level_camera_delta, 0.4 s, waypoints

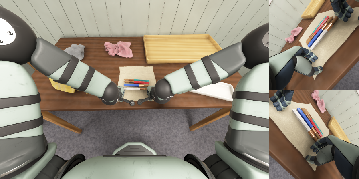R 88 507 298, 0 100 0, -5 0 100, 23, tips 13 22 105, 17 57 105, 3 57 105, -10 58 103. L -75 508 293, 1 100 -1, -5 0 -100, 25, tips 13 -21 105, 17 -58 105, 3 -59 105, -11 -59 102. Base. Head 0 55. Camera 524, 0 82 57, 100 0 0

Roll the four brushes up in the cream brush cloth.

R500504500500500500499t500500500i500500500m500500500r500500500 L500504500500500500499t500500500i500500500m500500500r500500500 B500501500
